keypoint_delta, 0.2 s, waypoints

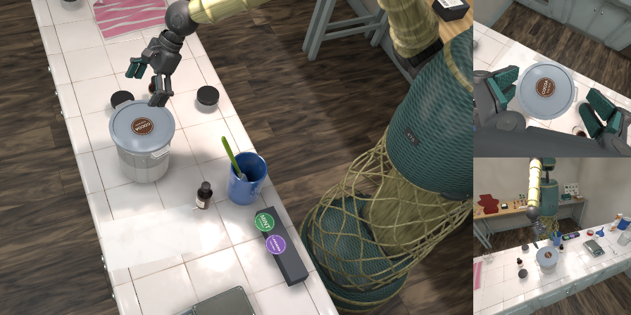R -126 1017 872, -40 85 -35, -57 6 82, 112. Camera 1359, 10 83 55, 99 -12 0

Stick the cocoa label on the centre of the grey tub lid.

done
